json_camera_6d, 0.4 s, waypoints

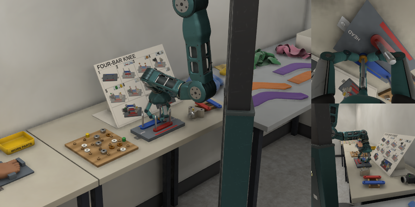R 20 73 2268, 1 91 42, -58 35 -74, 22, tips 0 -19 136, 17 10 136, -16 9 136. Base. Camera 1052, -1 -91 -42
{"arm": {"position": [0.020, 0.073, 2.268], "rotation": [0.818, 0.236, -0.524, -0.575, 0.351, -0.739], "gripper": 0.022, "thumb": [0.000, -0.019, 0.136], "index": [0.017, 0.010, 0.136], "middle": [-0.016, 0.009, 0.136]}, "base": [0.000, 0.000, 0.000]}

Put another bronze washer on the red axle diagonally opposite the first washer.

{"arm": {"position": [0.002, 0.042, 2.251], "rotation": [0.874, 0.188, -0.448, -0.486, 0.372, -0.791], "gripper": 0.028, "thumb": [0.000, -0.023, 0.137], "index": [0.018, 0.011, 0.136], "middle": [-0.019, 0.011, 0.136]}, "base": [0.000, 0.000, 0.000]}
